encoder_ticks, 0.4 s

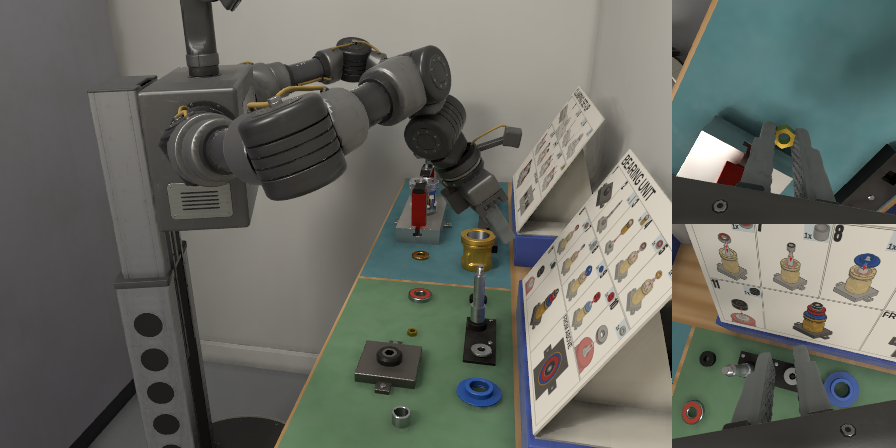R joints 117 65 -99 117 -75 -6 -45, 550 -399 244, 54 8 -84, 14 -99 0, 19. L joints 102 37 -118 72 -72 15 39, 610 392 74, 1 0 -100, 100 5 1, 16. Torso joints 739. Base. Camera 262 -1233 608, 3 93 -37, 100 -5 -4
3376,2787,920,3384,1198,1977,1533,19,3207,2464,700,2865,1228,2223,2487,16,739,0,0,2048

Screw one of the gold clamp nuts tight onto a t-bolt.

3377,2786,920,3384,1197,1978,1534,19,3320,2441,653,2918,1197,2298,2711,0,738,0,0,2048
